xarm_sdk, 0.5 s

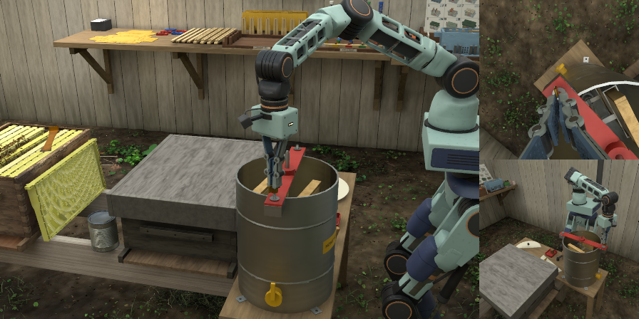R 467 428 423, -1 1 -100, 88 -47 -1, 3. Base. Camera 232 1605 1000, 24 -88 -40, -97 -25 -2
arm.set_servo_cartesian([466.8, 428.3, 422.6, -179.4, -0.1, 61.8])
arm.set_gripper_position(18)
base.move(0.0, 0.0, 0.0)

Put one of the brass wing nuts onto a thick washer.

arm.set_servo_cartesian([466.9, 428.0, 411.3, -179.4, -0.2, 61.7])
arm.set_gripper_position(0)
base.move(0.1, -0.2, 0.0)
